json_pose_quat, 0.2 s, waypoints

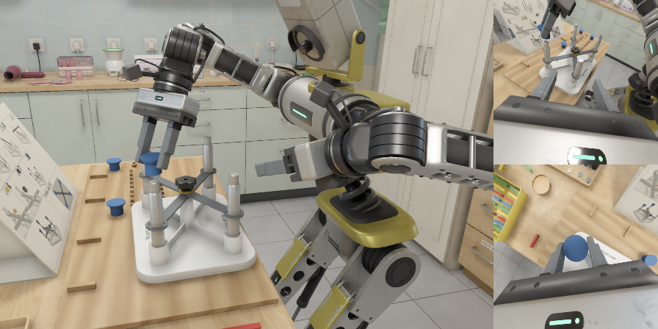R 455 132 247, 34 29 -90, 66 -75 0, 41. L 267 279 274, 34 -85 -40, -93 -37 0, 68. Base. Camera 507 854 507, -28 -89 -35, -96 30 2
{"right": {"position": [0.455, 0.132, 0.247], "rotation": [0.079, -0.912, -0.342, -0.215], "gripper": 0.041}, "left": {"position": [0.267, 0.279, 0.274], "rotation": [0.305, 0.694, -0.469, 0.453], "gripper": 0.068}, "base": [0.000, 0.000, 0.000]}

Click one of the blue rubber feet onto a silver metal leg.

{"right": {"position": [0.455, 0.132, 0.243], "rotation": [0.079, -0.912, -0.341, -0.216], "gripper": 0.040}}
